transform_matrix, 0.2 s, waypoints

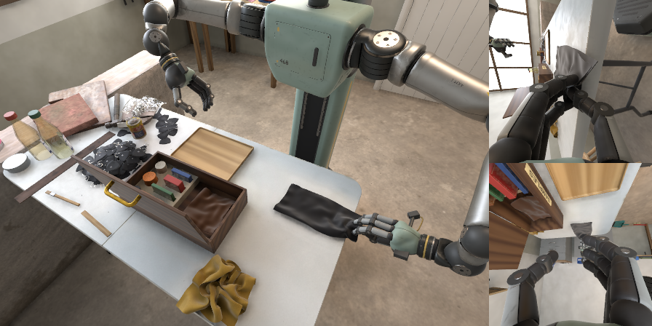R 467 -146 242, 8 74 -66, -100 4 -8, 38, tips 0 -29 145, 23 28 147, 0 27 147, -23 28 146. L 406 414 31, 6 -94 -35, -5 34 -94, 0, tips 0 3 145, 23 3 144, 0 -12 150, -23 2 144. Base. Camera 885 418 729, -49 -46 -74, -64 77 -4
right matrix: 0.030 -0.996 0.080 0.467 -0.668 0.040 0.743 -0.146 -0.743 -0.075 -0.665 0.242; gripper: 0.038; thumb: 0.000 -0.029 0.145; index: 0.023 0.028 0.147; middle: 0.000 0.027 0.147; ring: -0.023 0.028 0.146
left matrix: -0.997 -0.054 0.063 0.406 -0.078 0.343 -0.936 0.414 0.028 -0.938 -0.346 0.031; gripper: 0.000; thumb: 0.000 0.003 0.145; index: 0.023 0.003 0.144; middle: 0.000 -0.012 0.150; ring: -0.023 0.002 0.144
base: 0.000 0.000 0.000

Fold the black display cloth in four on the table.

right matrix: 0.030 -0.996 0.080 0.466 -0.668 0.039 0.743 -0.146 -0.744 -0.075 -0.664 0.242; gripper: 0.040; thumb: 0.000 -0.030 0.145; middle: 0.000 0.028 0.147; ring: -0.023 0.027 0.146
left matrix: -0.998 -0.063 -0.005 0.407 -0.022 0.423 -0.906 0.413 0.059 -0.904 -0.423 0.046; thumb: 0.000 -0.008 0.139; middle: 0.000 0.003 0.144; ring: -0.023 0.003 0.144
